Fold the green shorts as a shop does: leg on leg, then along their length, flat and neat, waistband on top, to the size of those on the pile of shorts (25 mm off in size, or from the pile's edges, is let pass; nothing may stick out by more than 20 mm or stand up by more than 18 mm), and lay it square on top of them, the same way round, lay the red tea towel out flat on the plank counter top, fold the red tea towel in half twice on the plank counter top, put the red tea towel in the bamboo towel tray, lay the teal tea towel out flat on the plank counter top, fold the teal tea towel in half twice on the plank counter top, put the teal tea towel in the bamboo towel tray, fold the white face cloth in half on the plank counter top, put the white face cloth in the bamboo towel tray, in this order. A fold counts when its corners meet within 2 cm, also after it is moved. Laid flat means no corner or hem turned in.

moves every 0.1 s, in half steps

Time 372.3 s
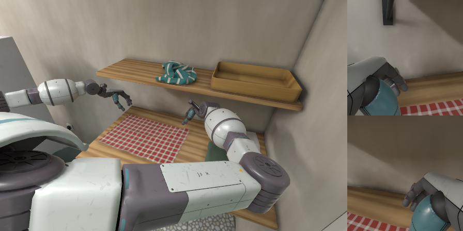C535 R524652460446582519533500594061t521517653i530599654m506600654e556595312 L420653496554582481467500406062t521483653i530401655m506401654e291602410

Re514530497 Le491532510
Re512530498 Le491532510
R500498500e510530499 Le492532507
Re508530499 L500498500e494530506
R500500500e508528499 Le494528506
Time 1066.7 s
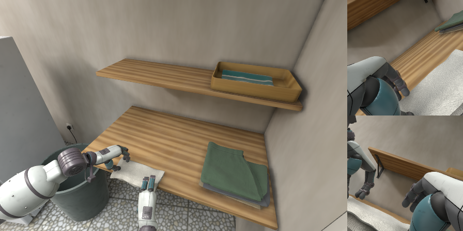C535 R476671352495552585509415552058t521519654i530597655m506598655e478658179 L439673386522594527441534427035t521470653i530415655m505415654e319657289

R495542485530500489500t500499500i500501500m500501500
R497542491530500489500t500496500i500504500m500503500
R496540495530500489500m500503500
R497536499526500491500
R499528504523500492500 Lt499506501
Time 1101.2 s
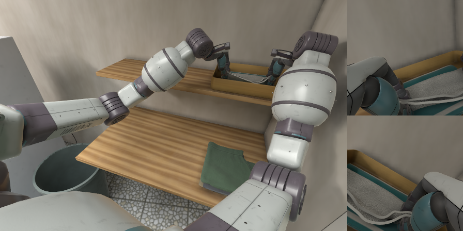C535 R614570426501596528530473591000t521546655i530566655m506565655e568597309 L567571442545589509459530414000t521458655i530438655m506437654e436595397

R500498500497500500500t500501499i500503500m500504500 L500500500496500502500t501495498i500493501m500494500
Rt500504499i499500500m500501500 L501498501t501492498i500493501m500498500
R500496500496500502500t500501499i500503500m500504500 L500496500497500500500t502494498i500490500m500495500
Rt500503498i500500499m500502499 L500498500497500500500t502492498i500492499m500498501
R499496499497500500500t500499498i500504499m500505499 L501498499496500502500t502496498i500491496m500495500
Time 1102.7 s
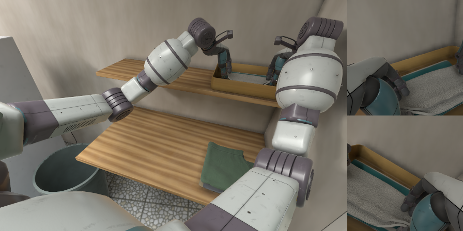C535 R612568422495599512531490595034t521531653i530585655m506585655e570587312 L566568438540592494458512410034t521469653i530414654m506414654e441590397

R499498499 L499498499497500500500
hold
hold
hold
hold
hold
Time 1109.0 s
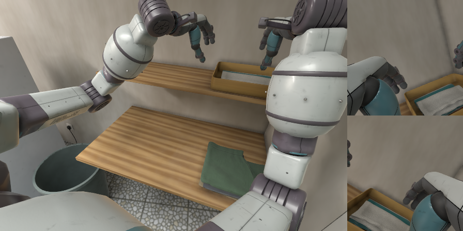C535 R582535397508587548527451583076t521510653i530606655m505606654e568604303 L533536414551581528462550422076t521490653i530394655m505393655e415586407

R470496480507500498500t500499500i500501500m500501500 L465496481507500498500t500502500i500499500m500499500e472502504
R470496480507500498500t500496500i500504500m500504500 L465496481506500497500t500504500i500496500m500496500
R468496479507500498500t500499500i500501500m500501500 L464498480506500497500t500501500i500499500m500499500
R468496479506500497500t500495500i500504500m500504500 L464498480507500498500t500504500i500496500m500496500
R468500479506500497500t500498500i500501500m500501500 L464498480507500498500t500502500i499499500m500499500
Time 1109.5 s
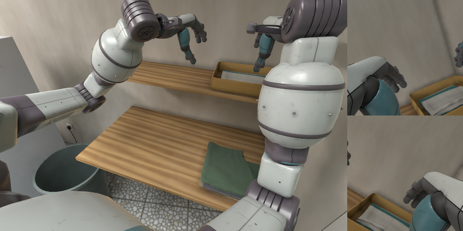C535 R573534391510583554526445579085t521506653i530611655m505611654e565609302 L523535409554577533464557426085t521495653i530389655m505389655e408588407

R470500480507498498500t500496500i499504500m500504500 L465498481506500500500t500505500i499496500m500496500
R472500483507498498500t500499500i499501500m500501500 L470500483506500500500t500502500i500499500m500499500
R480500487t500496500i500504500m500504500 L478500485504500498500t500504500i500496500m500496500
R487502491501500499500t500493500i500507500m500507500 L486502492t500506500i500493500m500493500
R493500496t500490500i500510500m500510500 L493500496t500509500i500491500m500490500
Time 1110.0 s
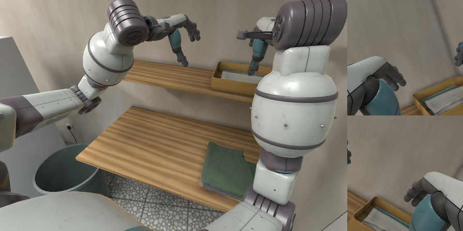C535 R567534388512581558524441577098t521499653i530618655m505617654e564613301 L516535405555575536465560428099t521502653i530382655m505382655e403589407

R499500499t500490500i500506501m501511501 Lt500510500i500490500m500489500
Rt500490499i500505500m501510500 L500500500501500501500t500510499i500490499m501490500
Rt500493498i500505499m500507500 Lt500507499m501493500
Ri500507498 L500500500500500500500
Rt500499500m500502500
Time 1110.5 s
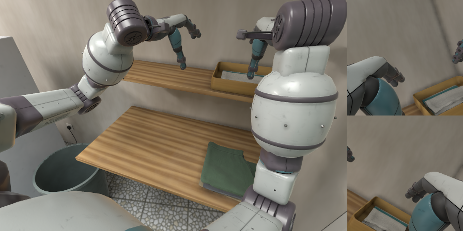C535 R567534387511581558524441577119t521486651i530627654m506629654e564613300 L516535405554576537464560428119t521513652i530371654m506370655e402589407

hold
hold
hold
hold
hold
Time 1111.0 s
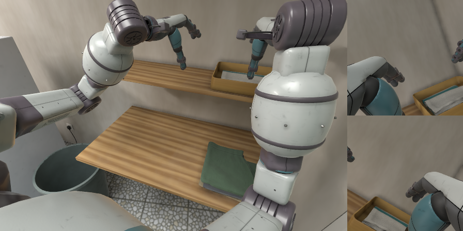C535 R567534387511581558524441577119t521486652i530630653m506630654e564613300 L516535405554576536465560428119t521513652i530371654m506370655e402589407

hold
hold
hold
hold
hold
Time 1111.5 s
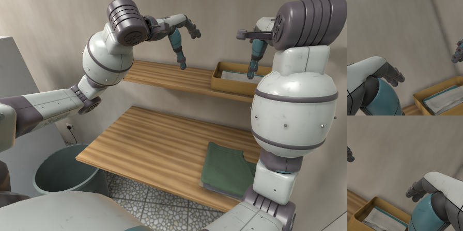C535 R567534387511581558524441577119t521486652i530630653m506630654e564613300 L516535405554576536465560428119t521513652i530371654m506370655e402589407

done
